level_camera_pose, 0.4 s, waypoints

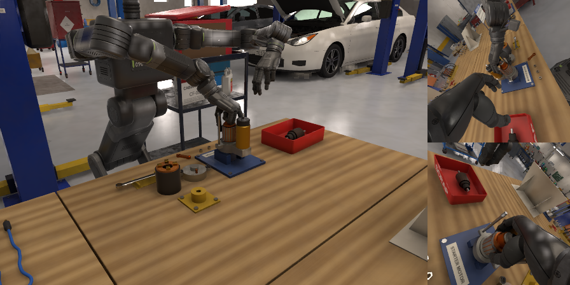R 49 387 1044, 2 100 0, 96 -1 -26, 44, tips 15 17 124, 24 76 126, 6 77 126, -10 43 56, -22 42 51. L 179 280 1184, 0 100 0, 52 0 85, 66, tips 15 -6 124, 24 -87 125, 6 -87 126, -10 -40 66, -21 -39 60. Base. Camera 1312, -1 39 92, 100 2 0
R512597511502600500596499474044t500500500i500500500m500500500r500500500l500500500 L545570546500600500552500585066t500500500i500500500m500500500r500500500l500500500 B500500500

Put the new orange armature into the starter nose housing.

R512597511502600500597498474045t500499500i500502500m500501500 L545570546500600500552500585067
